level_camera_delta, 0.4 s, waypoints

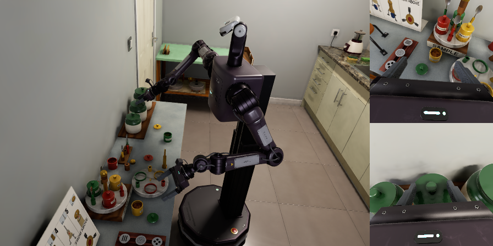R -266 909 1647, -81 59 4, 5 0 100, 70. L -40 910 843, -79 58 -21, -26 0 97, 110. Base. Camera 1832, 4 55 84, 100 -7 0

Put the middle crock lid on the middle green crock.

R602440495 L500500500 B500500500
